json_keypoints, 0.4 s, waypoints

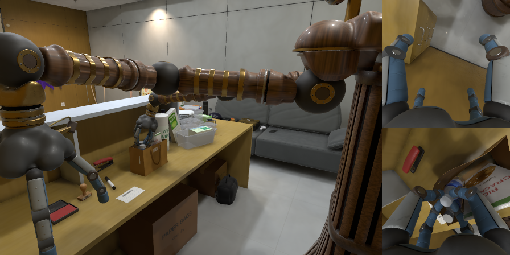R 981 53 170, 27 22 -94, -96 -3 -29, 26, tips 0 -21 177, 22 0 178, 1 25 177, -21 0 178. L 482 804 360, 2 1 -100, -38 -93 -1, 195, tips 0 110 179, 110 0 179, 0 -110 179, -110 0 179. Camera 47 962 643, 51 -81 -28, -84 -54 0
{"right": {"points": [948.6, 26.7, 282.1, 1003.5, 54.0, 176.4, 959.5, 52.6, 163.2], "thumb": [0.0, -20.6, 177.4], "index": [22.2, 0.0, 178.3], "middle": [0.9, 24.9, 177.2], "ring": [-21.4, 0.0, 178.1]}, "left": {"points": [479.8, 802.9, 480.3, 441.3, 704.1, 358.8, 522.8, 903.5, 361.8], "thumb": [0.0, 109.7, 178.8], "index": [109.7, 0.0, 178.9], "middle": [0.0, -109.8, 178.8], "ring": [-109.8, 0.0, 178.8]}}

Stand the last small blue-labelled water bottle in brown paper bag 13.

{"right": {"points": [949.2, 27.0, 287.0, 1006.8, 54.5, 182.2, 957.6, 52.9, 167.3], "thumb": [0.0, -23.7, 177.5], "index": [24.6, 0.0, 178.5], "middle": [0.9, 28.4, 177.5], "ring": [-24.6, 0.3, 178.5]}, "left": {"points": [479.8, 802.8, 480.4, 441.3, 704.0, 358.9, 522.8, 903.4, 362.0]}}
